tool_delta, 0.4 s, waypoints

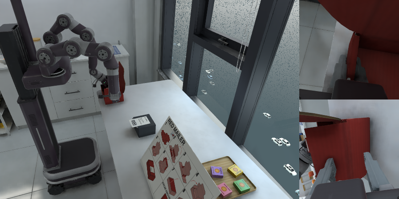R -253 750 1247, -19 54 82, 30 83 -48, 54. L -303 813 1490, 59 78 20, 33 0 -94, 13. Base. Camera 838, 0 53 85, 100 -1 0

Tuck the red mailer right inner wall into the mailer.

R500499500500500500506 L498500503500503499491 B500500500
